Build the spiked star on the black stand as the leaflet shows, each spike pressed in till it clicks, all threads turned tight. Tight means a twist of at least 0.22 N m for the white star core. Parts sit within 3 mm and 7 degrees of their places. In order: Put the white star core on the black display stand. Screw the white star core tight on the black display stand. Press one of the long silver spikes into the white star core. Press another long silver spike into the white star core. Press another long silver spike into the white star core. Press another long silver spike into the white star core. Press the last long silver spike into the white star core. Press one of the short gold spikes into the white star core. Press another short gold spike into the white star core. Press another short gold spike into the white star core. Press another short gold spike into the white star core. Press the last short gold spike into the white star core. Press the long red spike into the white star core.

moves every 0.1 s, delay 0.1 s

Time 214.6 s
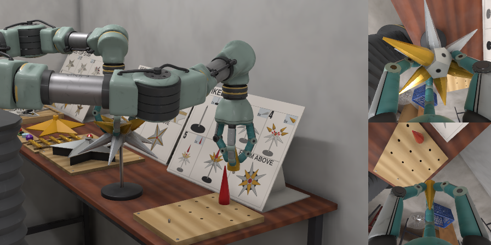C514 R529609589500600501574500433018t500484646i515509645m484510646e483560534 L452606642500600499575501566058t500558646i522485646m477486646e388549674

L494495506501546499500t500479499i485512492m517512492
L495496508501551499500t500479498i485514491m520512490
L496496509500554500500t500479498i485515491m522512489
L498496509500554499500t500478498i485516491m523513488
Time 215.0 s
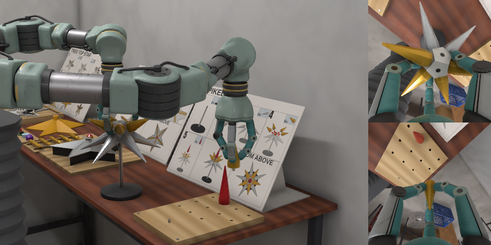C514 R528608589500600500574500433018t500484646i515509645m484510646e483559534 L450606644500600500598500521056t500556647i520484645m477486646e387546675

L500494509500554499500t500477497i484517490m523514487
L501494508500554499500t500476497i483517489m524515487
L502495507500555499500t500475497i482518488m525515486e503497497
R497498499 L502495506500555500500t500474496i481518487m525515485e503497496
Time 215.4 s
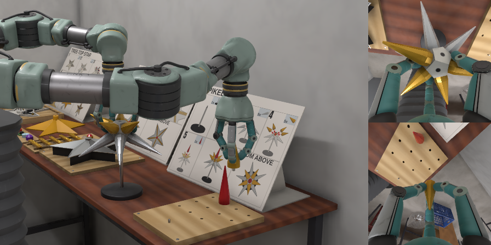C514 R529609589500600500574500433018t500484646i515509645m484510646e483559534 L451606647500600500592501461056t500556646i520485645m478486646e386542676

Re500504506 L503495505499555500500t500473496i480519487m525516484e503496495
L505495504499554500500t500472496i479519486m526517483
L506496504499554500500t500471496i479520486
L506496502499554500500t500470495i479520486m526518482
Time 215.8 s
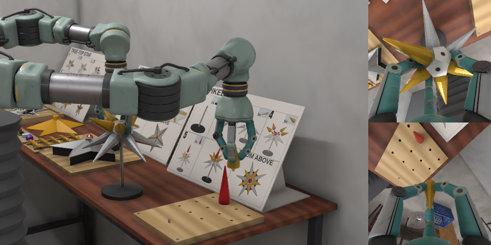C514 R528609589500600500574500433018t500484646i514509645m484510646e483559534 L453606649500600501552501415054t500556646i519486644m480486646e387540675

L506496501499554500500t500469495i479521486
L505496501500550500500t500468495i478521485m527519481
L504496500500544500500t500467494i477521484m528519480
L502498499500531500500t500466494i476522483m529520479
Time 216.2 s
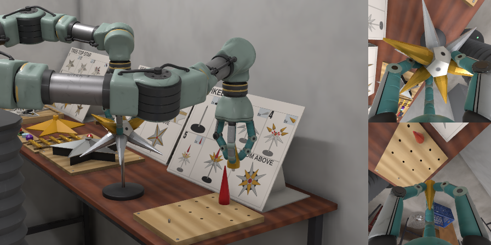C514 R528609589500600500574500433018t500484646i514509645m484510646e483559534 L456606650500600500494500400053t500556646i520486644m480487646e388538672

L500500499t500465493i475523482m529520478
L498500500m529521477
L497500500500502501500
hold
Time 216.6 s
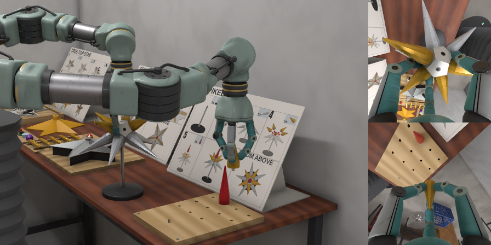C514 R528609589500600500574500433018t500484646i514509645m484510646e483559534 L457606650501600500475500403053t500557646i519486644m480487646e389538671

hold
hold
R488494504505499502500 L497502500t500478497i485515491m519513488
R477490509511498504500 Lt500496500i497503499m504503499
R465485515517497507500 Lt500501500i501499500m499499500
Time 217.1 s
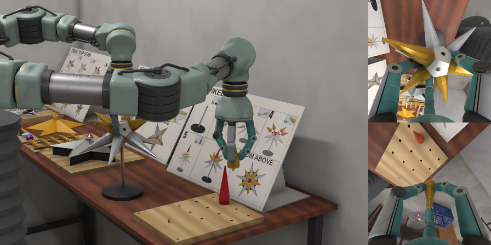C514 R528608589500600501574501433018t500484646i514509645m484510646e483560534 L457606650501600500475500403053t500557646i519486644m480487646e389538671

R459484518520496508500 Lt500502500i502499500m498499500
R456482520522496509500t499524485i472484479m530480476 Lt500503500i503499500m497498500
R454482520523496509500t499527483i469483476m533478473 Lt500505500i509497501m493496500
R453482521523496509500t499527483e492526480 Lt500515500i528487502m475487500
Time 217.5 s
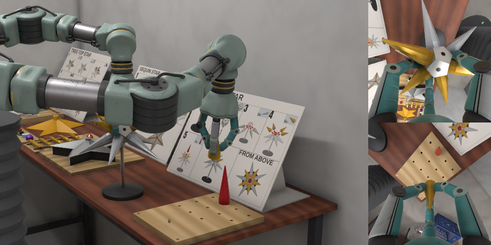C514 R516604595491597522576521439018t500484646i514509645m484510646e482564525 L457606650500600500474500403059t500560646i521485644m477485646e389538671

R452484521524496509500t499527483 L497500500t500522499i542479500m468482500
R452487521524496509500t499527483 Lt500511500i528485500m475486500
R452489521525496509500 Li512494499
R452491521525496509500 Lt500494501i500501500m496498500
